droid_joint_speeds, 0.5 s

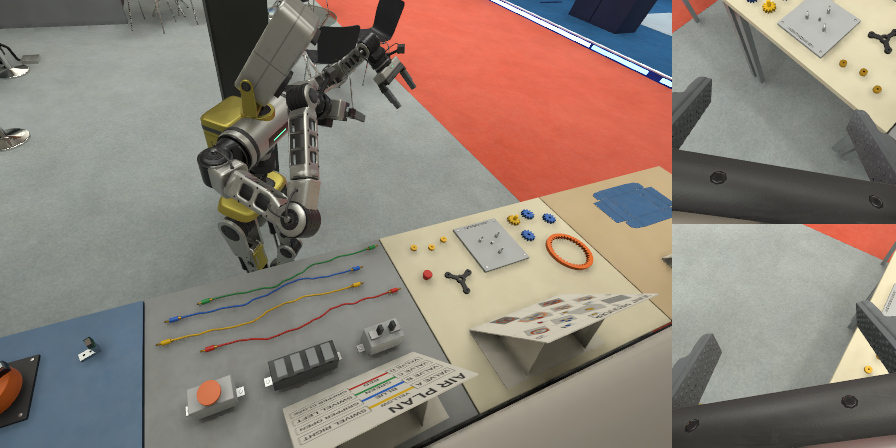R joints 89 16 -41 126 -95 84 18, 292 71 501, 23 81 -54, 96 -11 25, 110. L joints 16 82 30 126 -99 91 17, 400 392 455, 77 3 -64, -14 -97 -22, 110. Torso joints 485. Base. Camera 587 -740 1001, -22 62 -75, 91 41 8

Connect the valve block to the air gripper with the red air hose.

[0.00, 0.00, 0.00, 0.00, 0.00, 0.00, 0.00, 0.00, 0.00, 0.01, -0.01, 0.00, 0.00, -0.01, 0.01, 0.00, 0.000, -0.001, 0.000, -0.322]
